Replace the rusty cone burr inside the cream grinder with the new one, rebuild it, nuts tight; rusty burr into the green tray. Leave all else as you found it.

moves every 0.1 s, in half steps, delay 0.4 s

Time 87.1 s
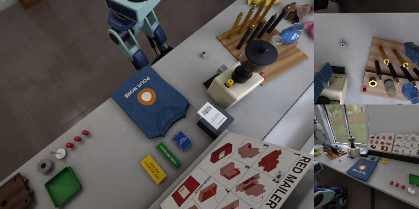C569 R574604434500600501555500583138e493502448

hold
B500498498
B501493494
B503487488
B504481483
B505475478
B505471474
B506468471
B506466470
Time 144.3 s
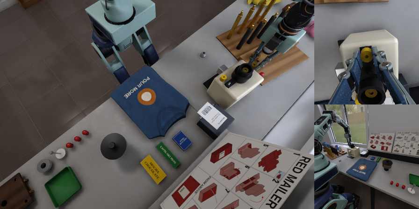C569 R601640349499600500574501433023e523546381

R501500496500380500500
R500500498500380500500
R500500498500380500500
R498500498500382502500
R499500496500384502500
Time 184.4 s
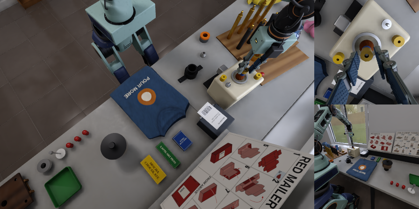C569 R587634339500600500599500488033e514535380

hold
R500500500500500500500
hold
hold
R500500500500498500476
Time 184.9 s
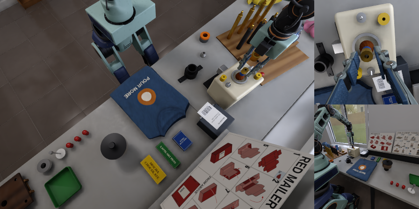C569 R587634339499600500565501424033e517536384

hold
hold
hold
hold
hold
R500500500500492500500
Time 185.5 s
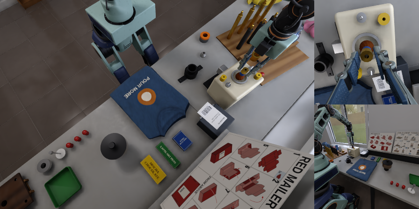C569 R587634339499600500565501424027e517536384

R500500500500452500500
R500500500500408500500
R500500500500386500500
R500500498500382500500
R500500498500380500500
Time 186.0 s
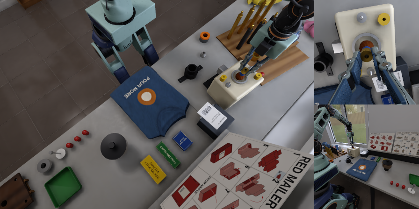C569 R587634339499600500567501426022e517536384

R500500498500382500500
R500500498500380500500
R500500498500384502500
R498500498500384502500
R499500496500380502500
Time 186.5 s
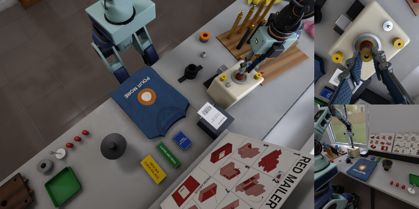C569 R587634339500600500599500516022e513535379

R499500496500382502500
R499500496500380502500e484508469
R499500496500384500500
R499500496500382500500
R499500496498380502500
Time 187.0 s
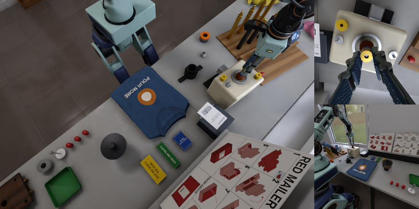C569 R587634340500600500528500596022e510536373

R499500494498382502500
R499500494500382500500
R499500494500382500500
R499500494498384502500
R499500494498380502500
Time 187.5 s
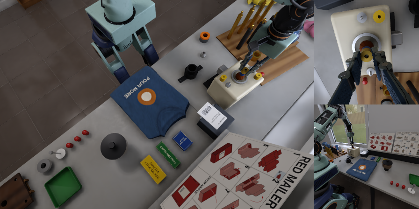C569 R587634340500600500425500567022e506538365

R499500494500384500500e488520474
R499500494500388500511
R499500494498432502500
R499500494498478500500
R498502498500496500500
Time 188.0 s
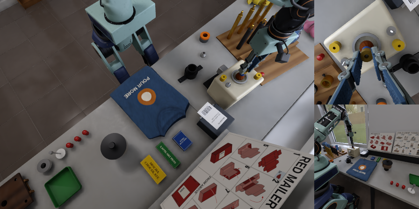C569 R587634340500600500404500473022e504542360

R498500500502508500500
R500500502500550500500
R502500502500596500500
R502500502500614498500
R500500500500616498500
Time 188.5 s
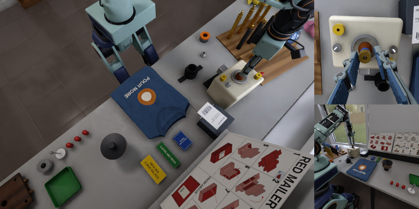C569 R587634339500600500439500420033e502544356

R500500500500618500500
R502500502500620500500
R500500502500620500500
R498500502500618498500
R502498500500618498500e507492517
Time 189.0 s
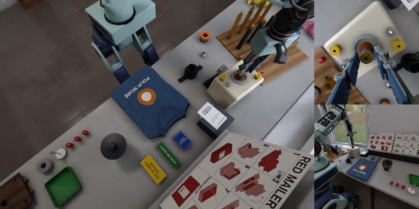C569 R587634339501600500401501489033e504541361

R502498500500620500500
R500500500500618500500
R500500502500616500500
R500500500500616500500
R500500500500616498500
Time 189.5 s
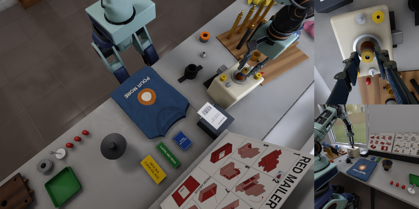C569 R587634339501600500447500585033e507537367

R500500500500618498500
R500500502500618500500
R502500502500620500500
R500500502500620500500
R500500500500616500500
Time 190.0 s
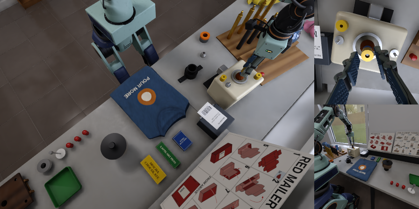C569 R587634339500600500543500590033e510536374

R500500500500618500500
R500502500500618500500
R500500500500610500500
R500500500500568500500
R500500500500526500500
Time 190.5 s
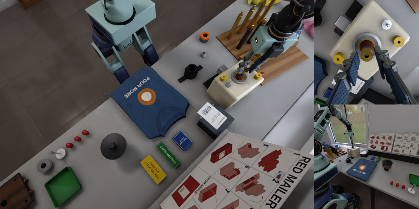C569 R587634339500600500599500489033e514536380

hold
hold
R500500500500498500477
hold
R500500500
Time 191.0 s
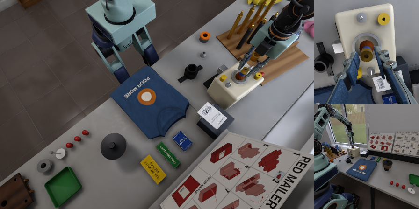C569 R587634339499600501565501424033e517536384

hold
hold
hold
R500500500498492500500
R500500500500454500500
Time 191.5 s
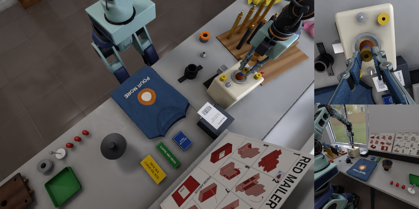C569 R587634339499600501565501424024e517536384

R500500500500412500500
R500500500500392500500
R500498500500388500500
R500498498500388500500
R500498498500390500500
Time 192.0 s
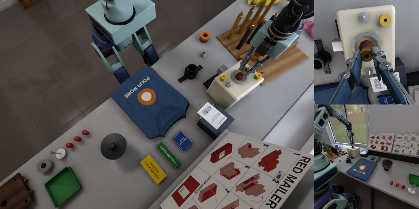C569 R587634339499600500575500434022e517536384

R500498498500388502500e484502471
R500498498500390502500
R498498498500390502500
R498498498500388502500
R498498498500390502500
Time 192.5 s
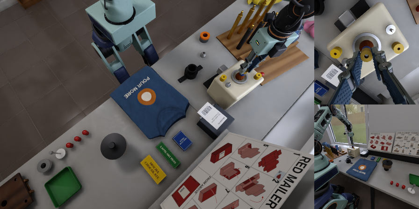C569 R587634339500600500595500532022e513535378

R499498496500392502500
R499498496500388502500
R499496496500388502500
R499496496498388500500
R499496496498390500500
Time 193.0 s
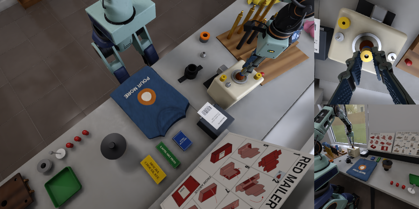C569 R587634340500600500531500595022e509536372

R499496494500388502500
R499496494498390502500
R499496494498388500500
R499496494500390500500e486516474
R499496494500390500500
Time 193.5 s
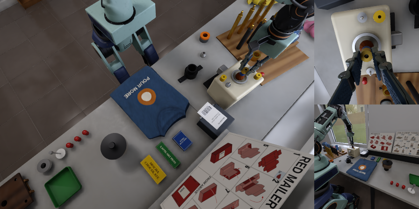C569 R587634340500600500425500567022e506538366

R499496494500388500500
R499496494498390500500
R499498494498398502500
R499498494498438502500
hold
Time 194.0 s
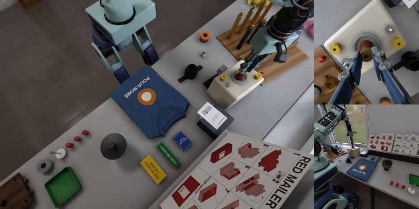C569 R587634340500600501405501468022e504542360

R497500493500498500500
hold
hold
R499488494
R500478500
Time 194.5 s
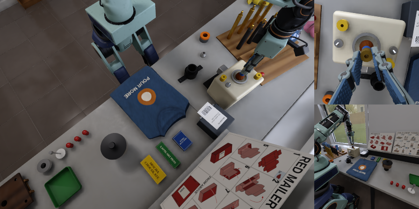C569 R587633340500600501448501415022e503544356

R512476526
R525488561
R531520574
R530552571
R521568548
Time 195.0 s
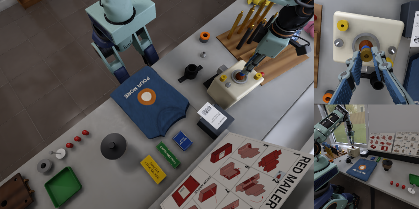C569 R587631339500600501448501415022e502544357

R510562524500500498500
R503544509e504518488
R500526502
R500514498
R500510500
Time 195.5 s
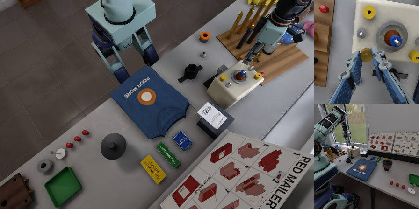C569 R594638355499600500448500415022e509545362

hold
hold
R500500500
hold
hold
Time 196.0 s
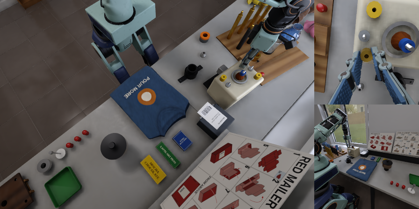C569 R594645356500600501448501415022e510548360

hold
R500500500500500500511
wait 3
R500494500
R500480500
R497460495
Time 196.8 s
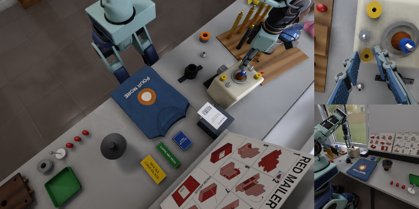C569 R594645356500600501448501415033e510548360

R491436482498500500500
R485426465
R476432444
R472456433
R473474437
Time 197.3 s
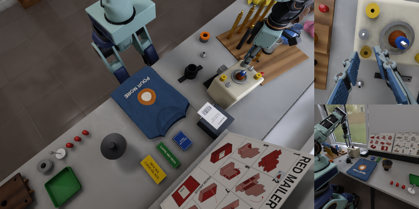C569 R593639356500600500448500415033e509546361

R481490455
R491498478
hold
hold
R503534507
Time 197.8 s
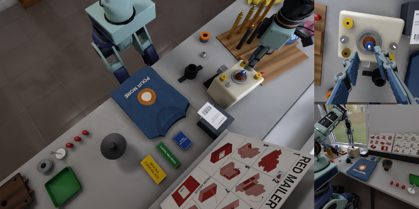C569 R587626341501600500448500415033e502541358

R503566509
R503562507
R502534502
R500516500
R500510500
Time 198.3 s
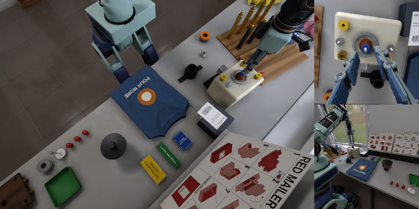C569 R587631340500600500448500415033e502542357

hold
hold
R500500500500500500482
hold
hold
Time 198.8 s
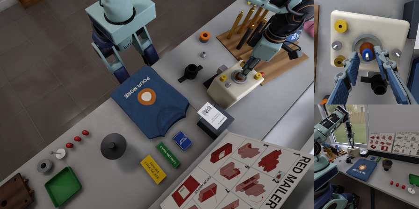C569 R587638340500600500448500415033e503545356

hold
hold
hold
R500500502500500500494
hold
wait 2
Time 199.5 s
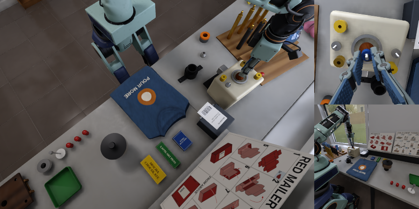C569 R587638340500600500448500415019e503545356

hold
R500484502
R500466502
R500450502
R498450498
R487472466
R476500432
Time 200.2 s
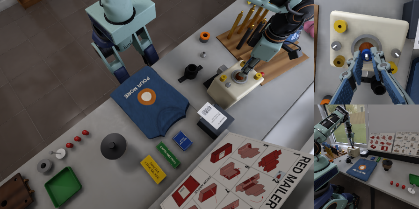C569 R587637340500600499448500415019e503545356

R470534420
R474558429e485538463
R485564453
R491558476
R497540491
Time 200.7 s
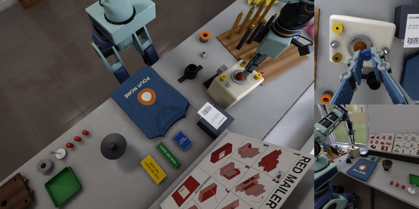C569 R585629333500600499448500415019e500543356

R498526498
R500514500
R500510500
hold
hold
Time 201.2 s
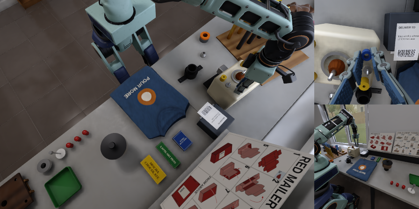C569 R581643323500600500448500415019e499551349

R500502498500500500513
hold
hold
R500500500
hold
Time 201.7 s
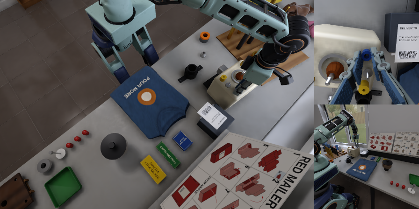C569 R581645322500600500448500415019e499552349

hold
R500492500
R500478500
R501454508
R505430519
R516430541500500500514
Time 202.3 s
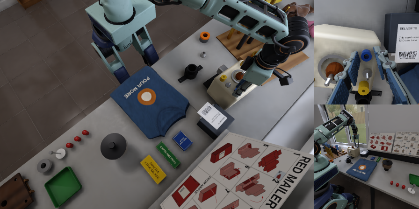C569 R581646322500600500448500415032e499552349

R526452569
R529482577
R523508562
R514516539
R507510517
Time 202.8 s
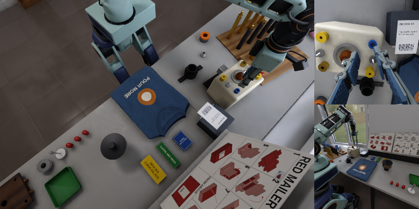C569 R583631328501600499448500415034e499546352

hold
hold
hold
R498518498
R498538498
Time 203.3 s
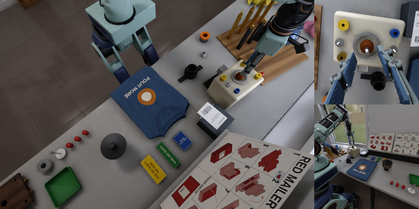C569 R587632341500600499448499415046e502543357

R500548498
R502542500
R500532502
R500518500
R500506498
hold
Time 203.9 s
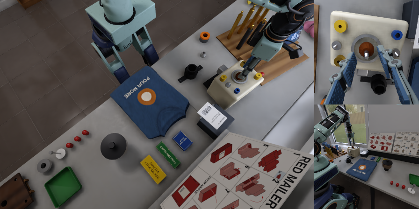C569 R587638340500600500448500415046e503546356

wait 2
R500502500
R500506500
R500508500
R500510500
R500510500
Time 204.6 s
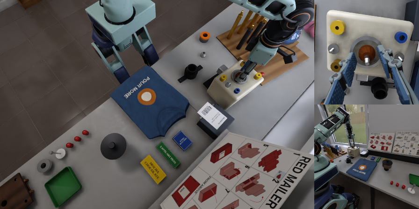C569 R587643340500600500448500415046e504547355

R500500500
hold
hold
hold
hold
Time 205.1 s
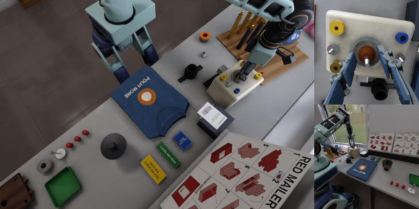C569 R587644340501600500448500415046e504548355

hold
R500500500500500500481
hold
hold
hold
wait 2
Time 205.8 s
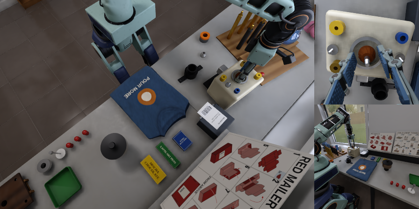C569 R587644340500600500448500415045e504548355

R500500500500500500492
hold
hold
hold
hold
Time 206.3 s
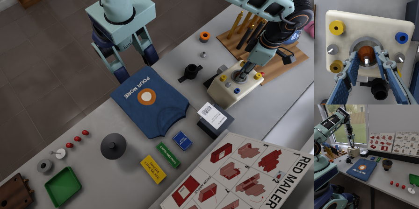C569 R587644340500600500448500415033e504548355

R500472502
R500444502
R498422502
R492420499
R466432483500508500500
R435448464498514498500
R412466452499518496500
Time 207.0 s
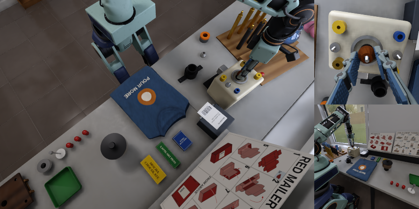C569 R587639340501600499448500415033e503545356

R405480449498518498500
R407490449498518498500
R405496447498518498500
R405498449498518498500
R405502447498518500500
